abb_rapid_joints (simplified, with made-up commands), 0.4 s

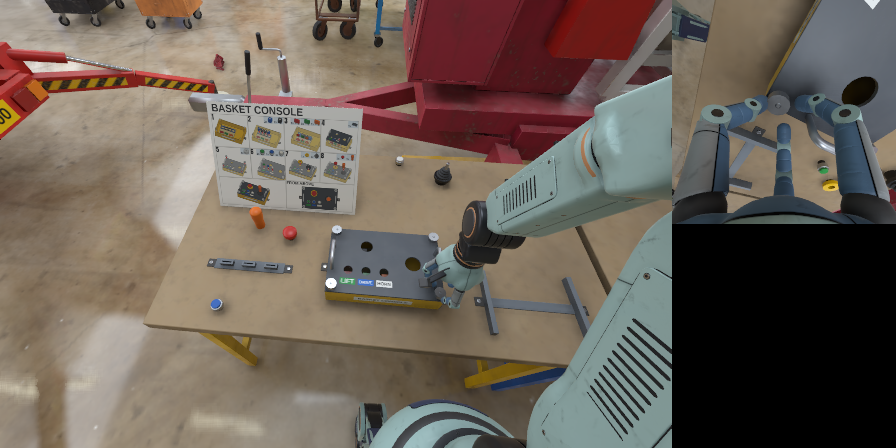R joints 1 17 137 0 21 -3, 321 -8 78, -1 0 -100, 100 3 -1, 34, tips 0 -27 148, 22 10 147, -20 11 146. Torso joints 310. Base. Camera 42 214 702, 57 6 -82, 10 -100 0
MoveAbsJ [1.1,17.2,137.0,0.3,20.9,-3.1], v10, fine, tool0;
g_MoveTo 33.6;
Set_thumb [0.0,-27.4,147.6];
Set_index [21.6,10.1,146.7];
Set_middle [-20.2,11.4,146.1];
Set_torso [309.6];
Set_base [0.0,0.0,0.0];

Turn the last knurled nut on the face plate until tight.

MoveAbsJ [-1.9,15.3,141.0,-0.1,18.5,0.6], v80, fine, tool0;
g_MoveTo 30.2;
Set_thumb [0.0,-21.9,146.0];
Set_index [20.3,11.5,146.2];
Set_middle [-20.2,10.5,145.8];
Set_base [-0.1,0.4,0.1];
